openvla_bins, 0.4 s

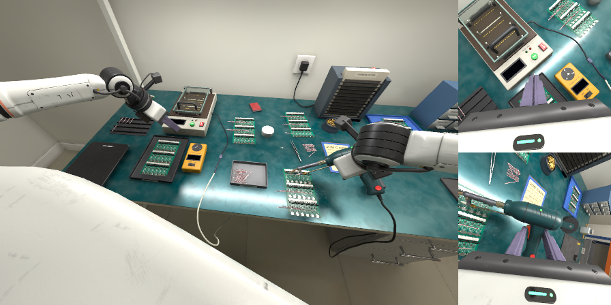R 386 45 480, 54 22 81, 80 -45 -41, 43. L -215 -100 661, 29 31 91, 76 50 -41, 1. Base. Head 27 50. Camera 520, 0 -64 -77

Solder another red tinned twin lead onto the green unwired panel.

128 131 131 128 128 128 75 191 152 109 120 153 169 5 128 128 128 128 128
